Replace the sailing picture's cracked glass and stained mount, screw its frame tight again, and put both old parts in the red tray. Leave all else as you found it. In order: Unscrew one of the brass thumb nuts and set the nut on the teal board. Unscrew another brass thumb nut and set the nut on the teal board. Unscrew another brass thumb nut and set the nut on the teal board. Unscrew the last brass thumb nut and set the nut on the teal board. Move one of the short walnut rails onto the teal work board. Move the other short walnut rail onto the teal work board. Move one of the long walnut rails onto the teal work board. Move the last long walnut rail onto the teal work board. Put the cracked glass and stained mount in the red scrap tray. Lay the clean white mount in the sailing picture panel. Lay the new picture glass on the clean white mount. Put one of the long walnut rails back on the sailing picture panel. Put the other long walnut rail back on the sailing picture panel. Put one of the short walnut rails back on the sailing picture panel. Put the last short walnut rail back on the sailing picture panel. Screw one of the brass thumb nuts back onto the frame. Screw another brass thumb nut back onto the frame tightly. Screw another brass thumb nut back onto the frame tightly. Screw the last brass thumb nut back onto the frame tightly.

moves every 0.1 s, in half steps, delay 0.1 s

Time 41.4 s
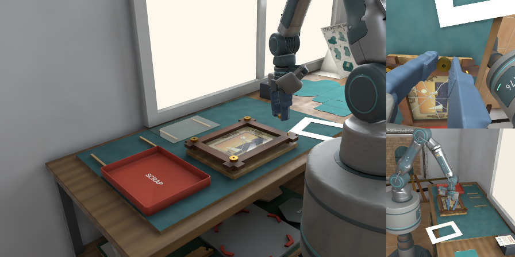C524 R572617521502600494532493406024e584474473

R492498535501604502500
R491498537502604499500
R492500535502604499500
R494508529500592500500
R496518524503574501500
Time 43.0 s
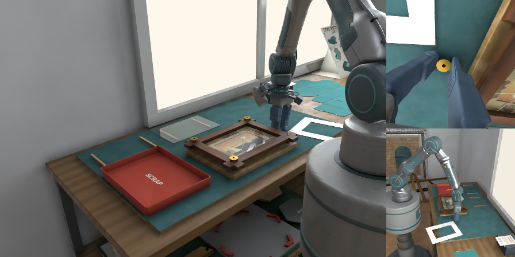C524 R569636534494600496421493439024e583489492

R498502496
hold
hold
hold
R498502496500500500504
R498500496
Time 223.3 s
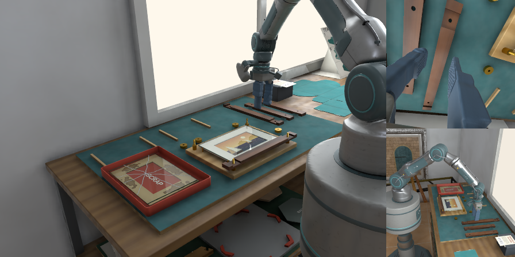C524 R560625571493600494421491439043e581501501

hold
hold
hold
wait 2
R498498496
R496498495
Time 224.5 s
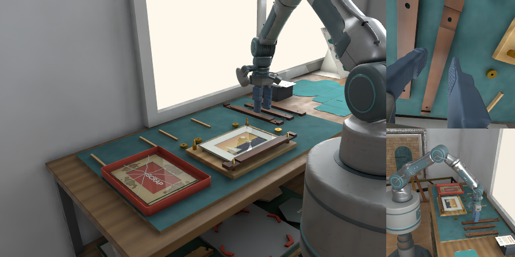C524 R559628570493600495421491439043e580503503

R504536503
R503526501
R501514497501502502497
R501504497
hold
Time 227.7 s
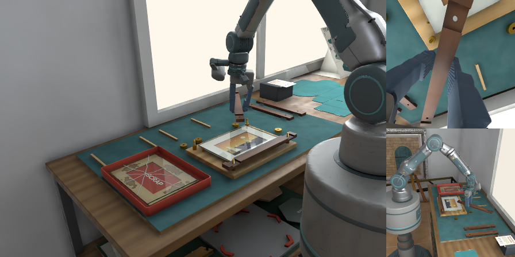C524 R530617547492600502401491514029e568488486

R409500426500570500500
R411500425501570502500
R415500428501568502500
R430500440500556500500
R449500458500540500500
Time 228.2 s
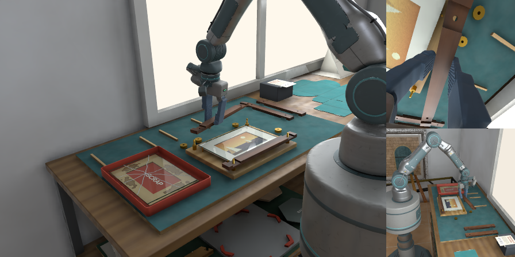C524 R506618527494600507429491570029e554486474

R475498476499522503500
R494498492499508503500
R504496500
hold
hold
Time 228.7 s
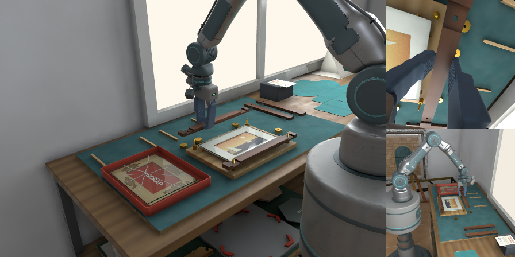C524 R501618523495600507440491579029e550486471

hold
hold
R504496500
hold
R504498500
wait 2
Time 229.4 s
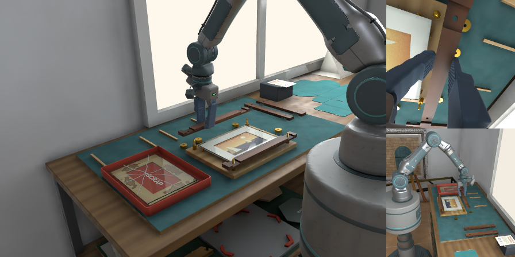C524 R501618523495600507440491579029e550486471

R515500484
R525504468
R525508468
R517510479
R509508491
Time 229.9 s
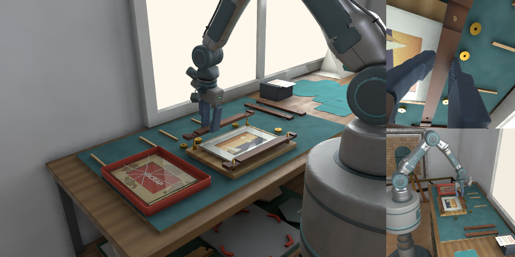C524 R505621518494600507440491579029e552484469

R505502496
hold
hold
R502500499
R502506499502500499500
R502510499
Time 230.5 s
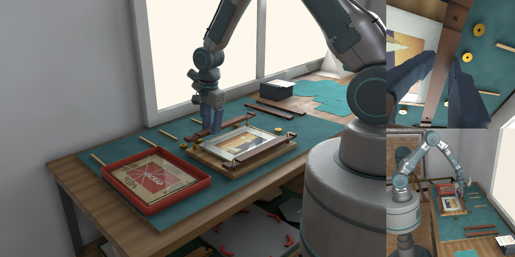C524 R506622517495600507440491579029e551485470

R502510499
R502512499
R504514498
R504516498
R502514499
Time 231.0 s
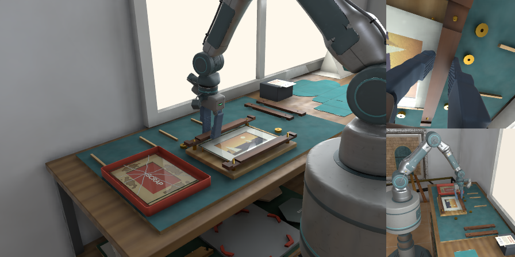C524 R506626517495600508440491579029e549487471

R502506499
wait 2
R502498499
R502498499500500500510
R502496499500500500508
R503496501
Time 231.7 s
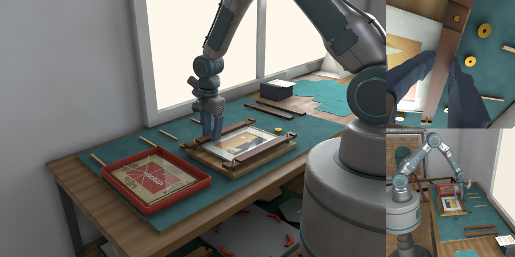C524 R506627517495600508440491579029e549488472

hold
R502496499501500502504
R500496500
R501490502
R501468502
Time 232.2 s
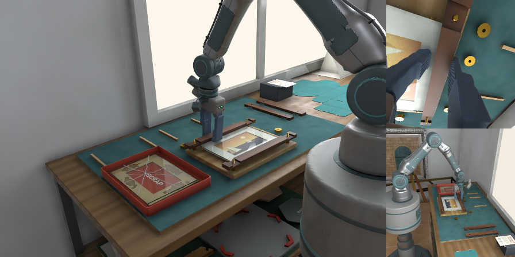C524 R505627518495600508440490579039e549488472

R506444504500496500500
R527442520500482500500
R552454544500468500500
R571474566497456499500
R584490575497446499503
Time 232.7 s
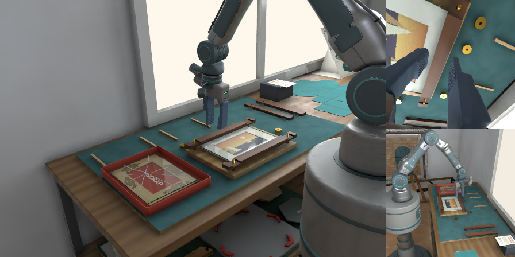C524 R512615525493600507427490568041e559482472

R590500577500442500503
R590498577502442499503
R587496576502442499500
R587498576500442500500
R588500578500442500500
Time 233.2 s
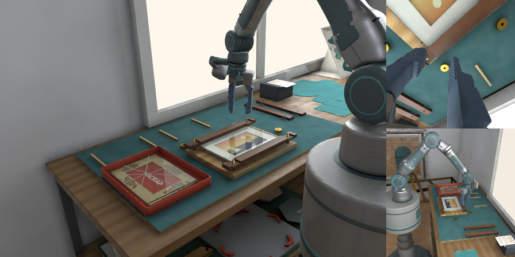C524 R536615546491600502403491521044e571486484

R588498578502442499500
R587498576502442499500
R589498575500442500500
R587498576500442500500
R583502573502444499500
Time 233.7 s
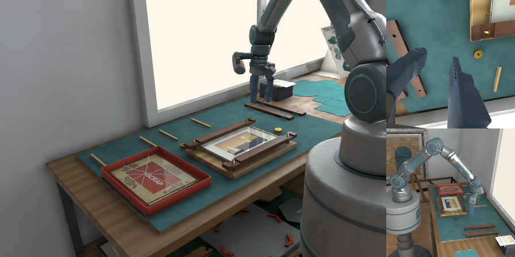C524 R557615566491600497404490473044e581493495

R570520560501454497500
R552542544501466497500
R526554523502480499500
R507552506
R498530496
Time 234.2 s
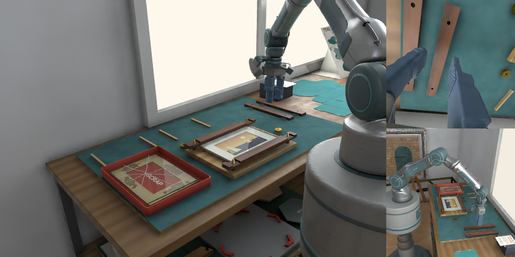C524 R574623581492600494421490439044e588506506

R497508495
R498498496
hold
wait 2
R496496497
R496496495
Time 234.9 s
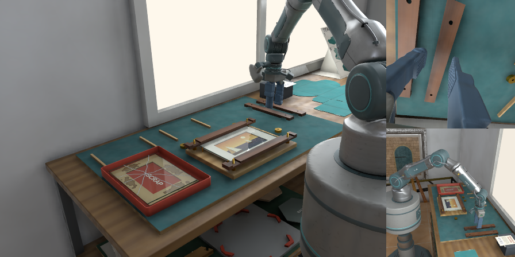C524 R574628581493600495421491439044e588508508

R496498495
hold
hold
hold
R502514499500500500495
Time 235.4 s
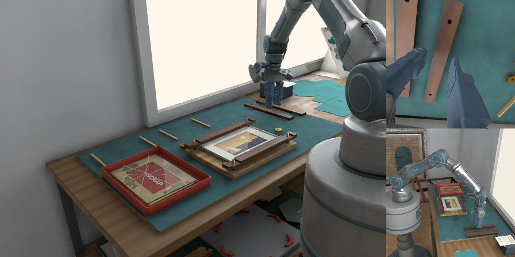C524 R573628580493600495421491439044e587508508

R503532501
R502536499500502500500
R502526499502502499495
R501514497
hold
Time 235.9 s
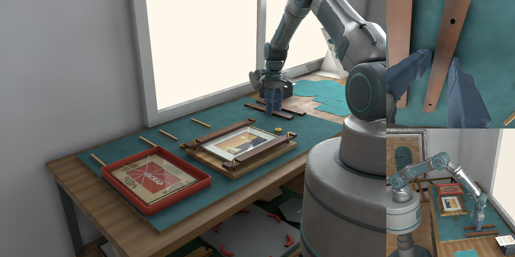C524 R574635581493600495421491440036e587512510

R499496498
R500498500500500500497
hold
hold
R501498497
R501498497500500500491
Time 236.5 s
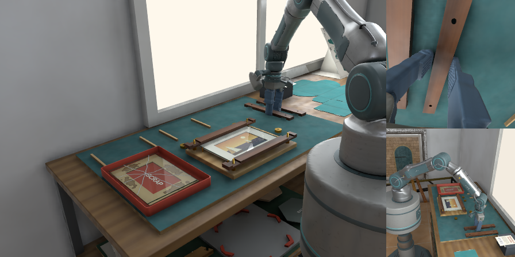C524 R574636581493600495421491440033e587513510

hold
hold
hold
R499498498500500500493
R499498498500500500504
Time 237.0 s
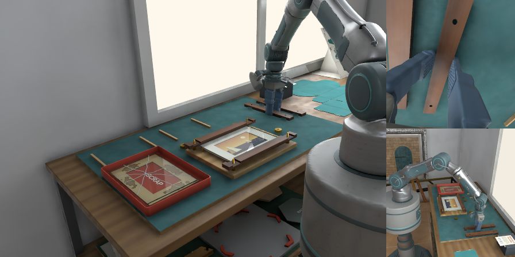C524 R574636581493600495421491440029e588513511

hold
hold
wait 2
R500484496
R500468496
R499440498
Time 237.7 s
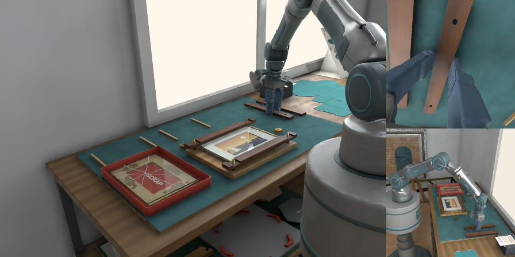C524 R574633581493600495421491440029e588511509

R497422495
R492420475
R486436447
R479464413
R472488389
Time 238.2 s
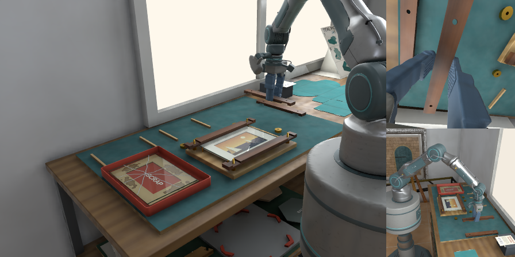C524 R571617570493600495421491440029e587495498

R469498379
R469500379
R471500379
R471500379
R469500379
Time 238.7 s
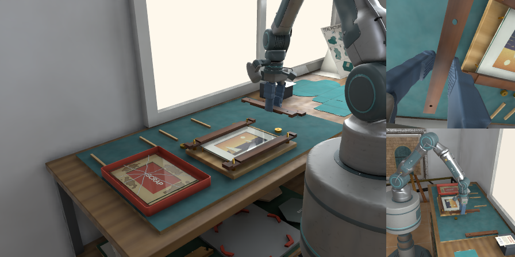C524 R564617541493600495421492440029e584483485

R472500385
R477500405
R483500431
R491500462
hold
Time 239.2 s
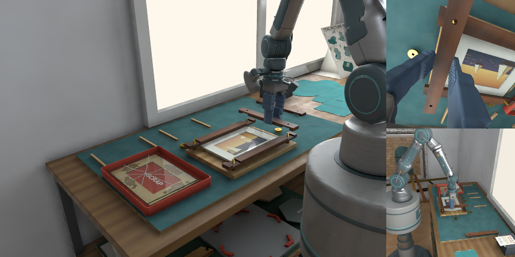C524 R558618516493600495421491440029e580475472

hold
hold
hold
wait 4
R501508497
R501520497
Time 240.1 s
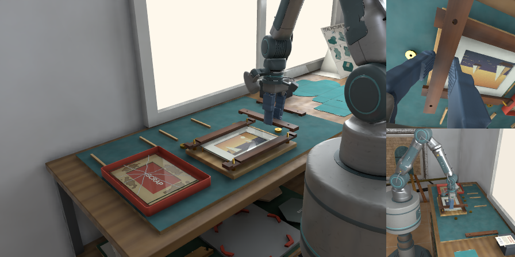C524 R558618516493600495421491440029e580474472

R500522500
R500514500
R501506497
hold
hold
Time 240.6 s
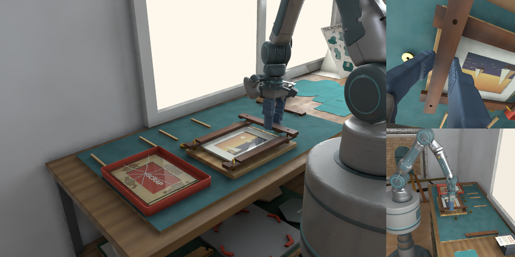C524 R558623516493600494421491440029e579477475

hold
R499502498
R497506499
R498510501501500502500
R500514500
R501518497
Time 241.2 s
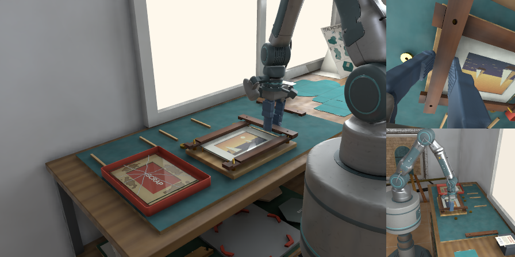C524 R558624516493600495421491440029e578478476

R501516497
hold
R501500497
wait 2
R501498497
R501498497500500500510
R499496498500500500508
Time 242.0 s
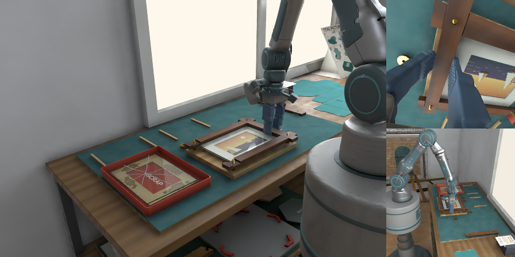C524 R558627516492600495421491440029e578480479

R498496496
hold
R499498498500502500504
R499496498
R498490496
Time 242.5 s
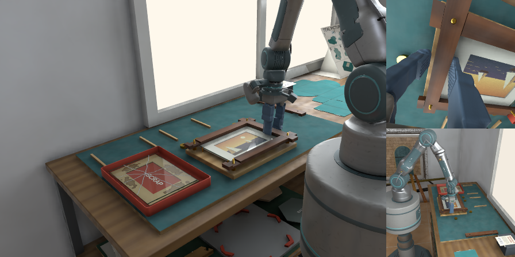C524 R558627516492600495420491441037e578479479

R498468496
R502446504
R514442529
R527454558
R539476586500498500503
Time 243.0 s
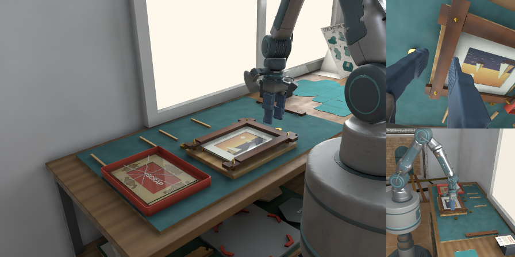C524 R559617520492600495420491440041e581475473

R544492601
R546498607
R545498605
R547500604
R545500605
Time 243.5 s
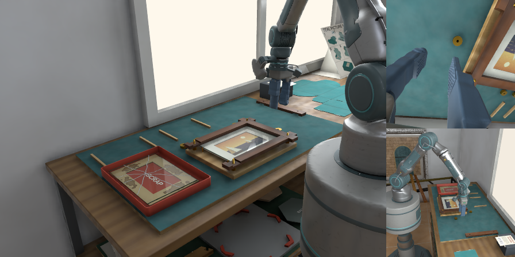C524 R571615548492600494421490440044e587482485

R545498605
R545498605
R545498605
R542504602501498497500
R535522583
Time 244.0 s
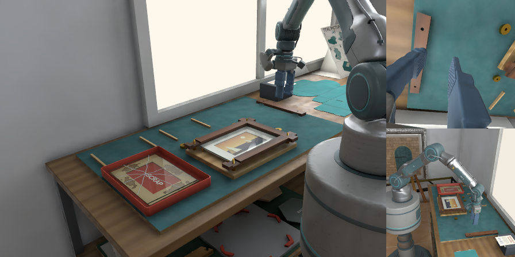C524 R584615581492600494421490439044e594502504

R524542560
R512554530
R503552507
R498532496
hold
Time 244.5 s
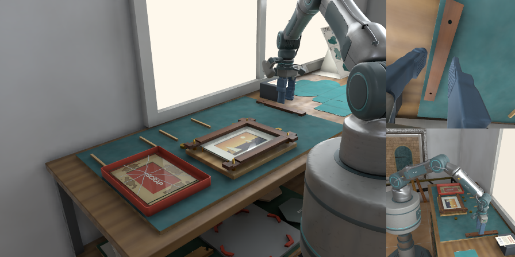C524 R588628589493600494421491439044e595514512

hold
hold
hold
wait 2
R497496495
hold
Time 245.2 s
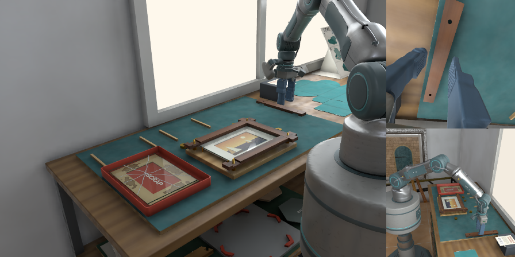C524 R588628589493600494421491439044e595514512

hold
R499498498
hold
R500506500500502500495
R503524501
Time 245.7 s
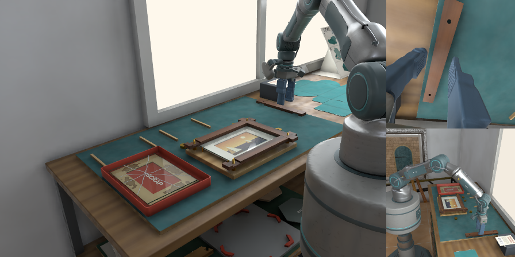C524 R588628589493600494421491439044e595514512

R503536501
R503532501
R502520499502500499497
R502506499
R499500498
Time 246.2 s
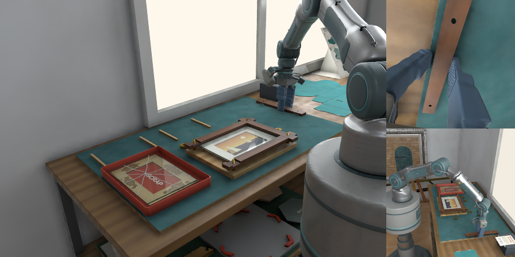C524 R589635590493600495421491440036e596519514

hold
R499498498500500500497
hold
hold
R501500497500500500491
hold
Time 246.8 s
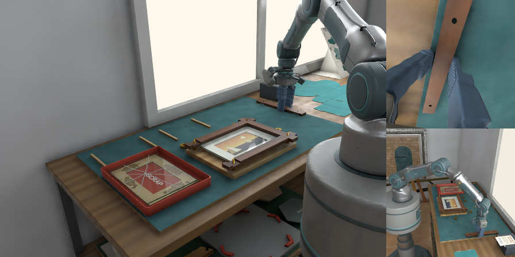C524 R589635590493600495421491440033e596519514

hold
hold
R501500497500500500493
R501500497500500500504
hold
